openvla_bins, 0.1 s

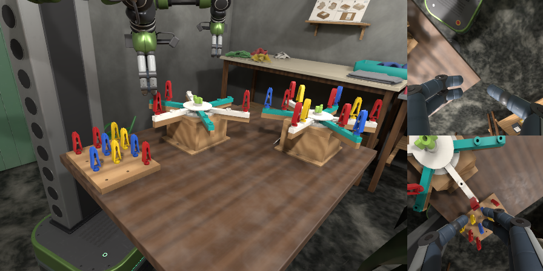R -144 -126 664, 1 93 37, 22 36 -91, 24, tips 0 -21 145, 12 21 147, -12 19 146. L 50 -341 1088, -5 90 42, -1 -42 91, 37, tips 0 28 130, 12 -27 131, -12 -26 131. Base. Camera 354, 5 -91 -42

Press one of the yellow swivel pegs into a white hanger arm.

114 139 131 130 126 130 51 128 128 128 128 128 128 128 128 128 128 128 128 128 128 128 76 128 128 128 128 128 128 128 128 128 128 128 128
